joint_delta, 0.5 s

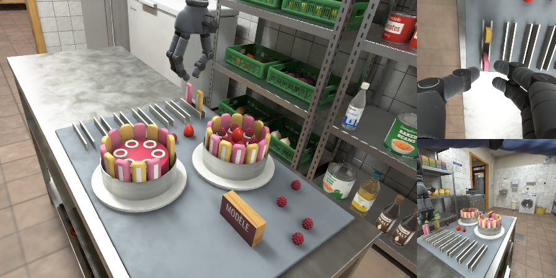R joints 103 -7 -117 58 -73 29 -19, 892 184 125, -5 1 -100, -99 10 5, 20, tips 0 -22 176, 15 21 178, -15 21 178. Torso joints 648. Base. Camera 370 -438 434, 59 59 -55, 74 -66 9

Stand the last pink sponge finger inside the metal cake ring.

R477498491495517485488501t500500500i500500500m500500500 B500500500
